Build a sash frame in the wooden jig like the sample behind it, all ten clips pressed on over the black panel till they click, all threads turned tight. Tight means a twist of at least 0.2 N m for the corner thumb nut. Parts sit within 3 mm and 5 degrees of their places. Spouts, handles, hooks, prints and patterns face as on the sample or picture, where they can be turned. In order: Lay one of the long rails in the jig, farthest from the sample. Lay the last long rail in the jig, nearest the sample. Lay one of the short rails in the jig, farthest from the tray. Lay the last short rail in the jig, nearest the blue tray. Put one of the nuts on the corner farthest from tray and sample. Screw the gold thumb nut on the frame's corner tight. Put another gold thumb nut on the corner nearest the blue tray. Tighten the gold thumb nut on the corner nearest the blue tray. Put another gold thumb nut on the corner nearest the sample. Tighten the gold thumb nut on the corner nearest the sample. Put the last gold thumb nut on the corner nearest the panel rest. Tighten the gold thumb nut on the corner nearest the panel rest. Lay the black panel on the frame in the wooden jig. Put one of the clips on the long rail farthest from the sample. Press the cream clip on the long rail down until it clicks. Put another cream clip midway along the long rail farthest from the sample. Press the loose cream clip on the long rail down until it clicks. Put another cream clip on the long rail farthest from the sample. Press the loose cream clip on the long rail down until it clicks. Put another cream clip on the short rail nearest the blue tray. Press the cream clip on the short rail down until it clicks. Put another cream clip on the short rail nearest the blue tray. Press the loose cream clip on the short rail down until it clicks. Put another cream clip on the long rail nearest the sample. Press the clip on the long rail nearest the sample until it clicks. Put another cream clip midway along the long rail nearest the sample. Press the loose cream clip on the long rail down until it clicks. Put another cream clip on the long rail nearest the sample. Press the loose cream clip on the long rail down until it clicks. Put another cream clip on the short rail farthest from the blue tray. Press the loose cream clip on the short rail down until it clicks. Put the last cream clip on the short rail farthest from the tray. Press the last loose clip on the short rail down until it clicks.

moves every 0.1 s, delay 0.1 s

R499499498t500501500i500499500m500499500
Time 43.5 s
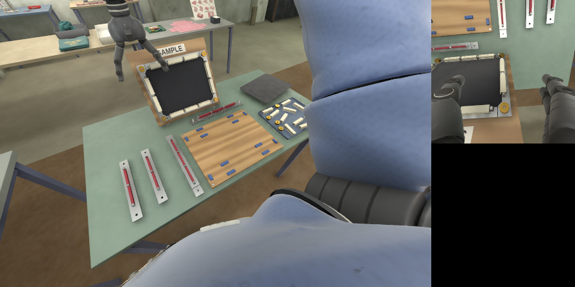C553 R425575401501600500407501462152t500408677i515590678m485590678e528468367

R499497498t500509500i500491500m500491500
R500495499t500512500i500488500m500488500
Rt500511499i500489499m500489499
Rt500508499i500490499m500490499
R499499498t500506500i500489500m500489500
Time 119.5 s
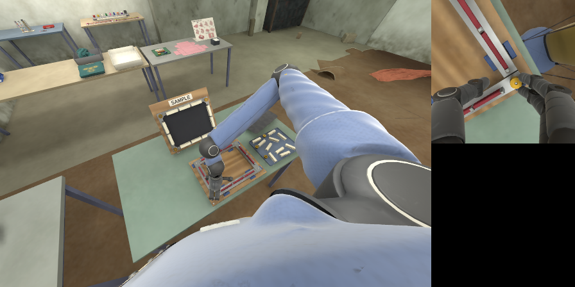C553 R497705322500600499488499401058t500461676i515545679m485538678e570580392

R499495486i500491499m500499500e492500501
R522493487i500491499m500502500
R538493494i500496500m500503501
R536499504i500500501
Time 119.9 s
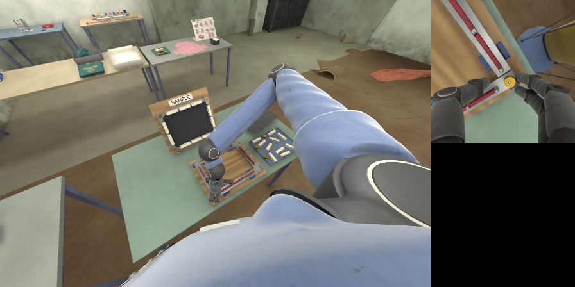C553 R504703318500600500488500401053t500461676i515536678m485537678e576579390

R522506511i500501500
R499506510i500501500
R482502505
R474499502e477498506
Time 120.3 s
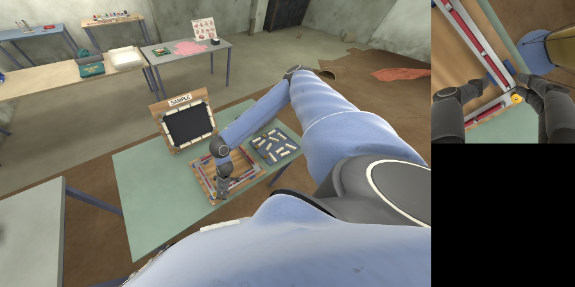C553 R506705322500600499488499401056t500461676i515537678m485541679e581579389

R470498503e475497506
R471499502m500488498
R476499499m500485498
R486497493m500490498
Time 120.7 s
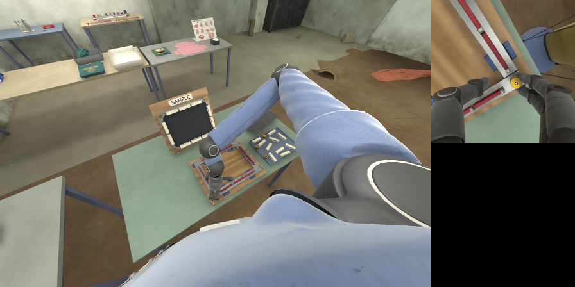C553 R497705322500600499488499401058t500461676i515545679m485538678e570579392

R500495486i500491499m500498500
R522493487i500491499m500502501
R538493494i500496499m500503501e545494493
R535499502i500499500
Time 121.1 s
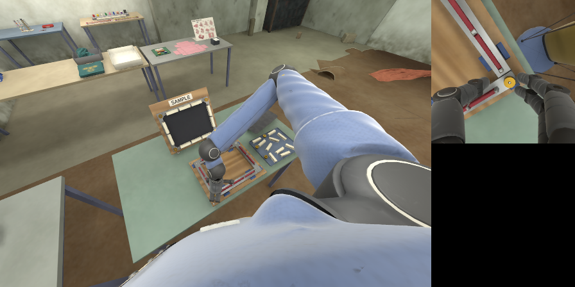C553 R505703318500600500488500401053t500461676i515536678m485536678e576579390

R520506506i500501500
R498507506i500502500
R481502503
R474499501
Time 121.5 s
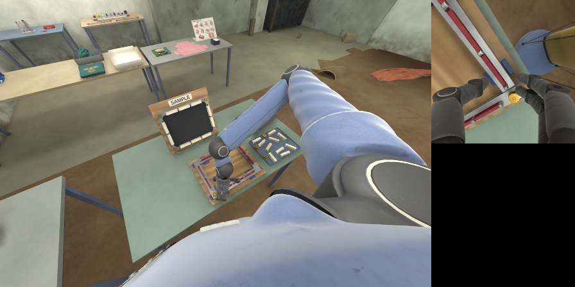C553 R505705320500600499488499401055t500461676i515537678m485539678e579580389

R473498502
R474499501m500492499
R478498498m500491498e478498504
R487497494m500497499
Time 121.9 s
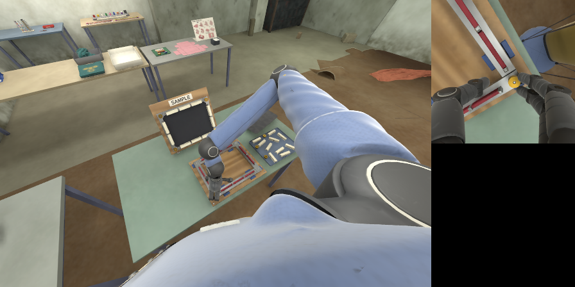C553 R496705321500600499488499401056t500461676i515542678m485537678e568580392

R500495491i500495500
R523493491i500495500m500501501
R539493495i500498500
R536499501
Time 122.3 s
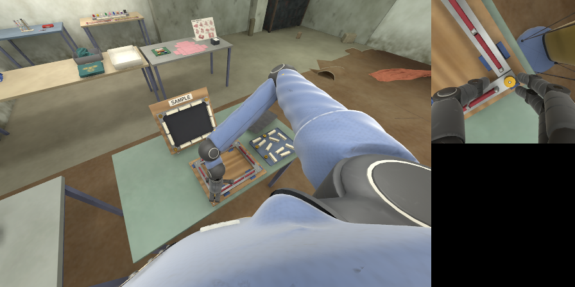C553 R505703318500600500487500401054t500461676i515537678m485537678e577579390

R520506506i500501500
R499507506
R482502503e486499503
R474499501e476499505
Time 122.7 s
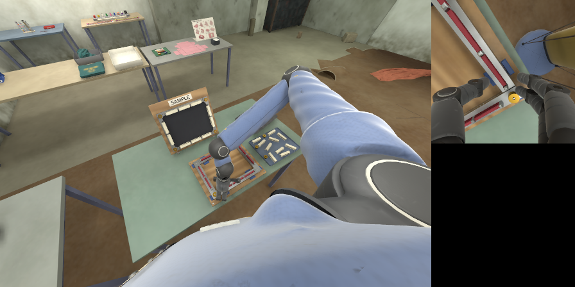C553 R505705320500600499488499401055t500461676i515537678m485540679e579580389

R473498502e478498505
R473498502m500492499
R477498499m500491498
R488497494m500496499
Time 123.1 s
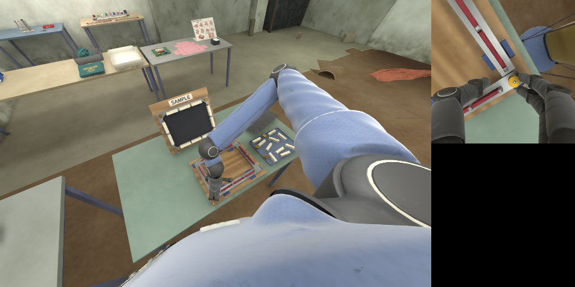C553 R496705321500600499488499401056t500461676i515542679m485537678e568580392

R501495490i500494499m500499500
R523493491m500501500
R538493495i500498500
R535499502i500500501m500501500e551495491
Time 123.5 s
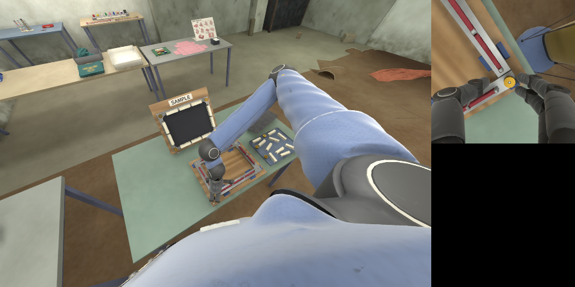C553 R504703318500600500487500401053t500461676i515537678m485537678e576580390

R520506506i500501500e536497493
R499506506
R482502503
R474499502
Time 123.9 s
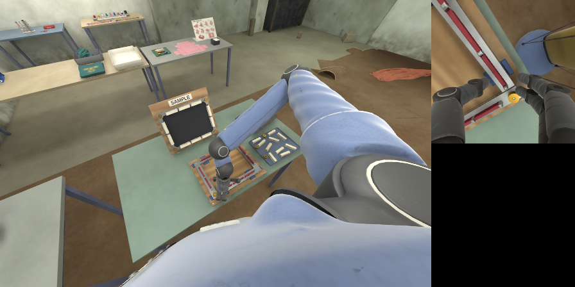C553 R506705320500600499488499401055t500461676i515538678m485540678e579579390

R473499502m500498500
R474499501m500492499
R478498498t500504500i500496500m500499499
R490495492t500511500i500500501m500504500
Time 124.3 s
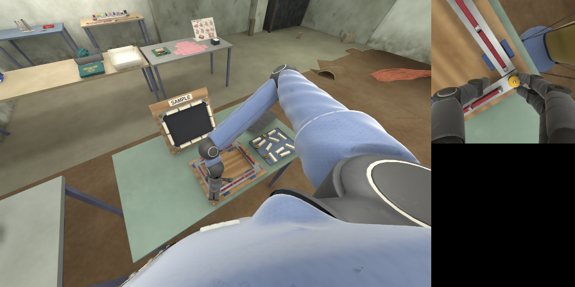C553 R496705321500600499488499401056t500462676i515542678m485539678e569580392

R503493488t500511501i500499500
R507494489500498500500t500507500i500499499m500500501
R503496493500495500500t500501499i500495499m500494500e504498500
R501497495499493500500t500504500i500496500m500497500e505496500
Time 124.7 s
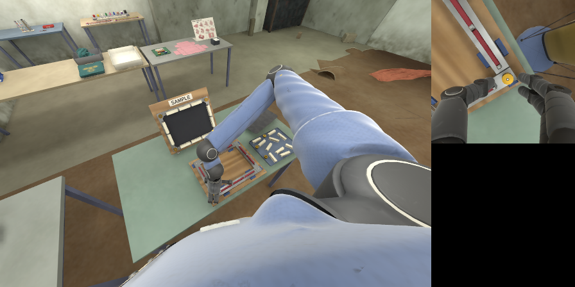C553 R498703317500600500491499400045t500472676i515538678m485541678e567580392

R500497495499492500500i500489500m500490500
R500496495499491500500i500489500m500488500
R501496495499491500500i500489500m500488500
R501497496499492500500i500495500m500489500
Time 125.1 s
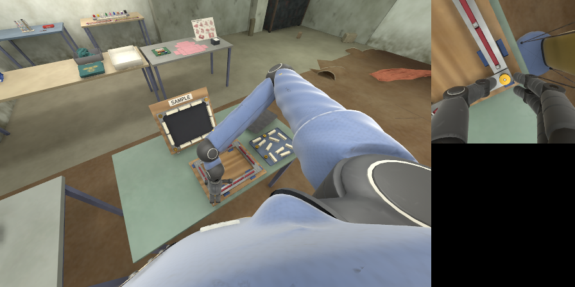C553 R498702316500600498504498400030t500476677i515526678m485529678e567579392

R501497496499494500500i500496500m500495500
Rt500502500i500499500m500499500
Rt500501500i500498500m500498500
Ri500499500
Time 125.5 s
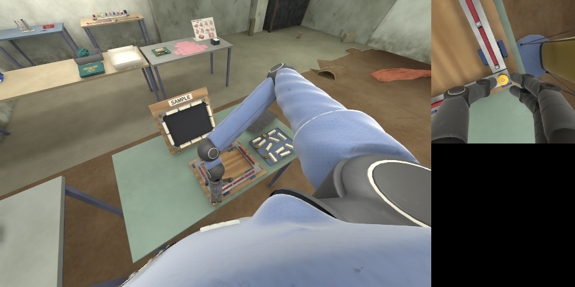C553 R498701315500600497509497400024t500477677i515523678m485523678e568579392

Rt500499500
hold
R499501499500499500500
R499504499
R499507499
R500508499500500499500
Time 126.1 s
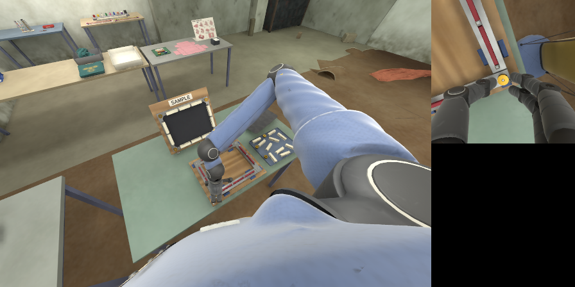C553 R498703315500600497510497401024t500476677i515523678m485522678e568581391

R500507499
R499505498
R499502498
Rt500504500i500496500m500495500
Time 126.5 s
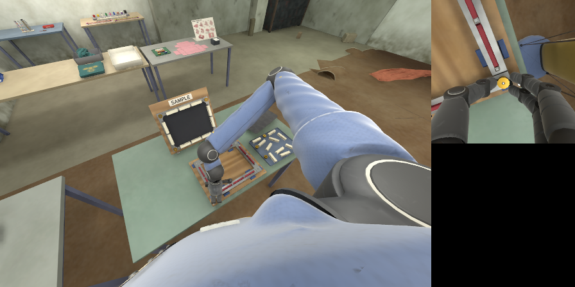C553 R498706315501600497510497401024t500476676i515523678m485522678e568582391

hold
Rt500501500i500496500m500495500
Rt500499500i500496500m500494500
Ri500496500m500499500
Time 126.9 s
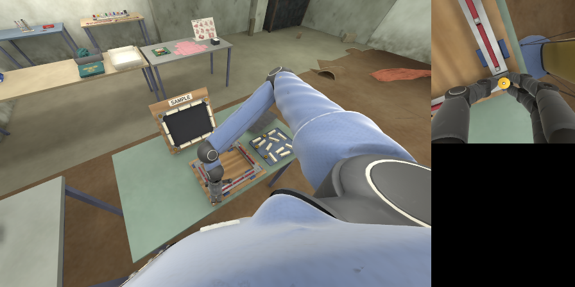C553 R498706315501600497510497401018t500477676i515517678m485517679e568582391

Ri500495500
Rt500507498i500496498m500493497
Rt500522491i500485493m500481492
Rt500535482i500475487m500471486
Rt500537479i500472486m500470485
R499500498500501500500i500472486
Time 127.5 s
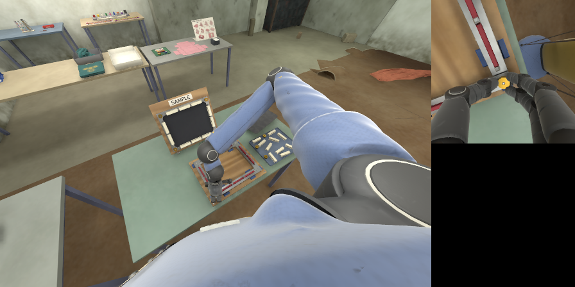C553 R498706315501600497510497401012t500480675i515515677m485513677e568582391

R499499498500507500500m500473486
R499499499500514500500i500471486e509498500
R499499499500518500500
R498499499500519500500
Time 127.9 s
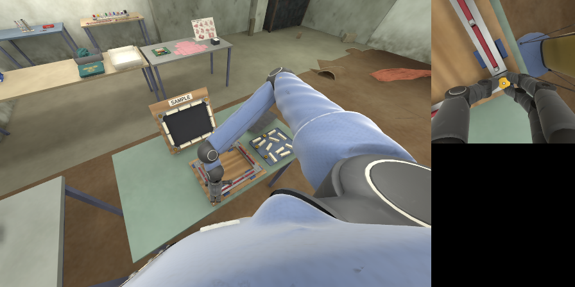C553 R498706315500600497496497400010t500481675i515515677m485513677e568582391

R498499500500519500500
R498499500500518500500
R497499500500512500500
hold
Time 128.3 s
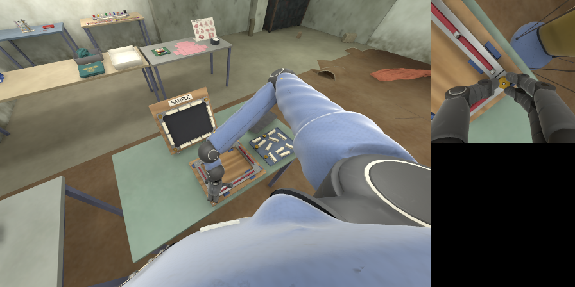C553 R498706315500600496471496405010t500481674i515514677m485513677e570583391

hold
R497499500501508500500
R496499500501515501500e506499499
R496498501501518501500
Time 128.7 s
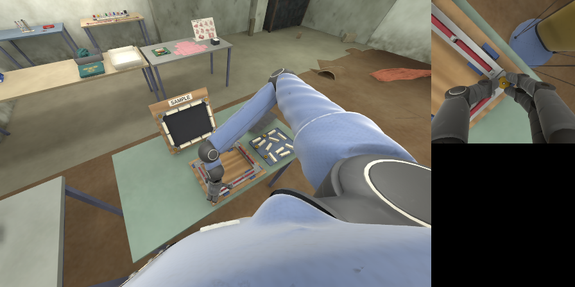C553 R498706315500600497463497407010t500481674i515514677m485513677e570584391

R495498502500518500500
R495499503500518500500
R494499504501517501500
R495498503501512501500
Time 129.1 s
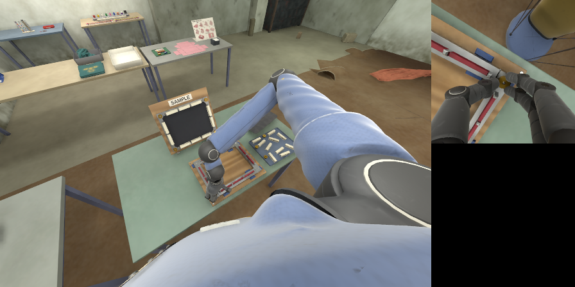C553 R498706316499600497441496419010t500482674i515515677m485512677e571584390

R495499503t500534482m500474487
hold
hold
R497499500500501500500t500518493i500484494m500487495
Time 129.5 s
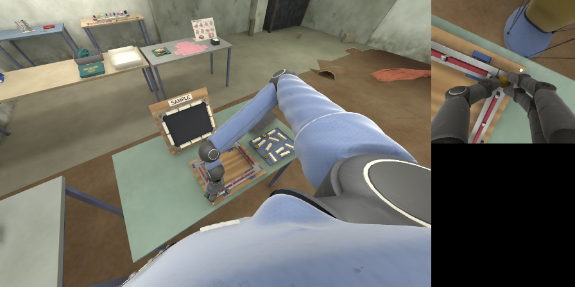C553 R498706316499600497437497422009t500482674i515516677m485511676e571584390

R499499498500499500500t500499500i500499500m500499500
R499499498500495500500t500499500i500501500m500501500
R499498498500490500500t500498500i500502500m500502500
R499495498500487501500i500502499m500502499
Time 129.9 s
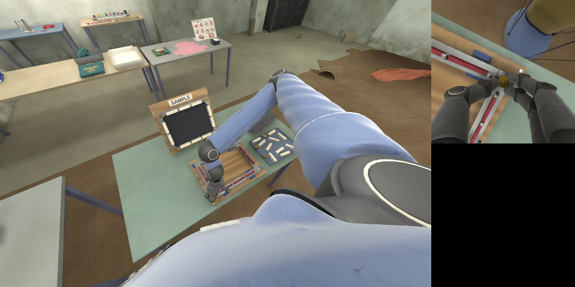C553 R498706315500600496443497418014t500478675i515517678m485512677e571584390

R499493498500485501500t500500499e502492501
R499493498501484500500
R499495498501484500500
R500496498500480500500t500499501i500503501m500506501
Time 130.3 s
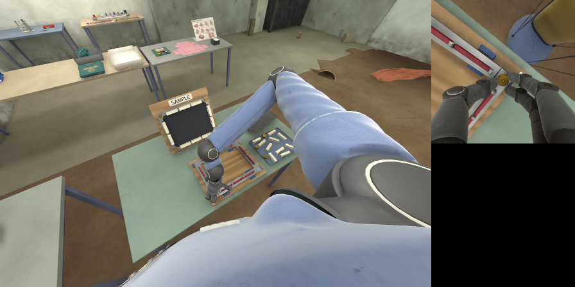C553 R498704315500600497462497407016t500478674i515519677m485514676e568581391

R501496498500476500500t500500502m500507502
R501496498500474500500t500499502i500503501m500507502
R500498498500475501500t500499501m500504501e503495500
R499502499500482501500i500501500
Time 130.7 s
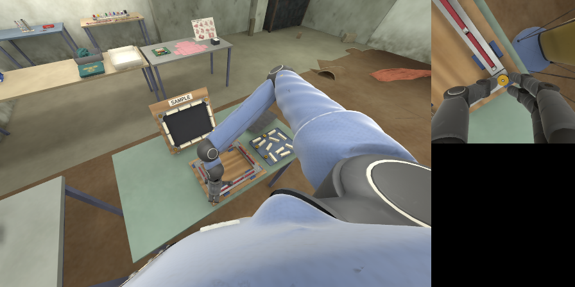C553 R498702315500600496496496400022t500477676i515522678m485521678e568580392

R499506499501490500500
R500507499
R500506498t500504500i500495500m500495500
R499503498
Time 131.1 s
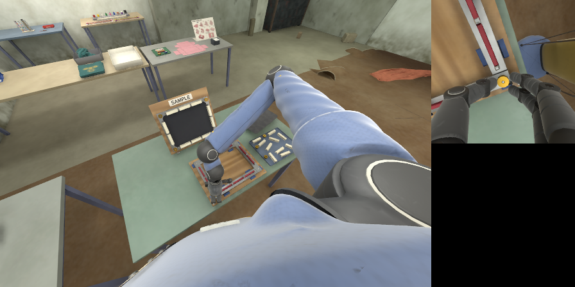C553 R498705315501600497510497401023t500477676i515522678m485522678e567582391

R499501498t500499500i500495500m500495500
Rt500498500i500495500m500494500
Ri500494500m500495500
Ri500499500m500494500
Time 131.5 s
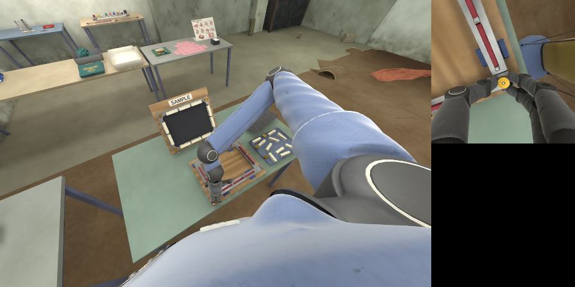C553 R498706315501600497510497401016t500478676i515516679m485515678e567582391

Rt500506498i500495498m500495498
Rt500522491i500484492m500484492
Rt500535482i500473486m500474486
Rt500537480i500471485m500471485
R499499498500501500500
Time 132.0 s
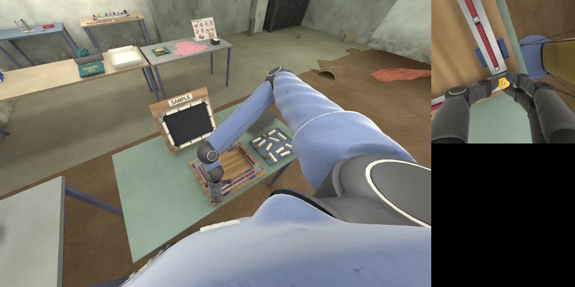C553 R498706315501600497510497401010t500480675i515514677m485513678e567582391

R499499499500508500500m500471485
R498499499499515500500
R498499500500519500500
R498499500500520500500
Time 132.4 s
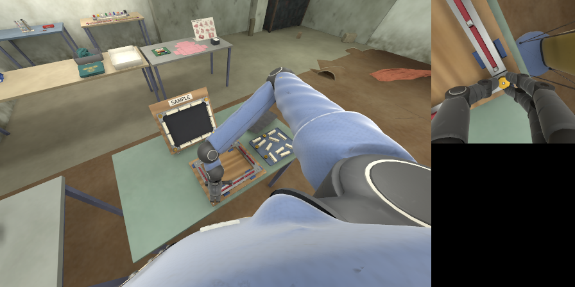C553 R498706315500600497493497400010t500481675i515513677m485513678e569583391

R497499500500520500500
R497499500500519500500e508499499
R497499500500513500500
hold
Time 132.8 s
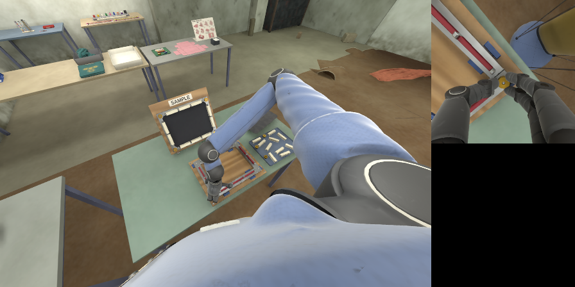C553 R498706315500600496471497404010t500481675i515513677m485513678e569583391

hold
R496499500500509501500
R496499501500516501500
R496499501501519500500
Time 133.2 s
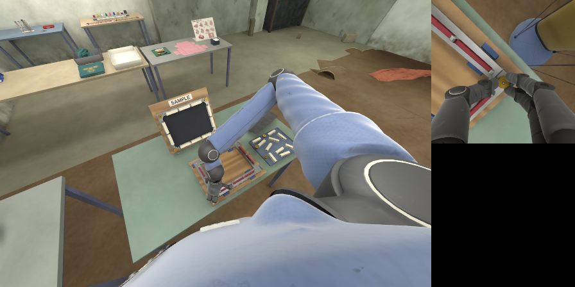C553 R498706315499600496462496408010t500481675i515514677m485513678e571584390

R495499502501519500500
R495499503500519500500
R495499503500518501500e510498499
R494499503501512501500e507499500
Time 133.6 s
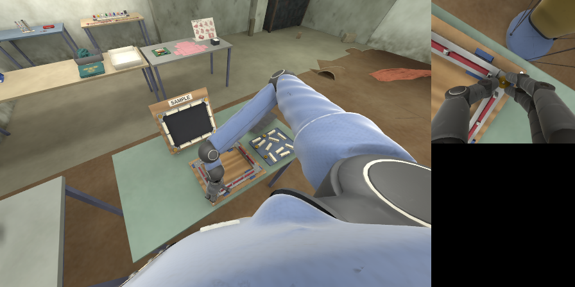C553 R498706316499600497442497418010t500481675i515514678m485512678e571584391

R495499503501507501500e507499499
hold
hold
R497499501500503500500t500527486i500477489m500478489
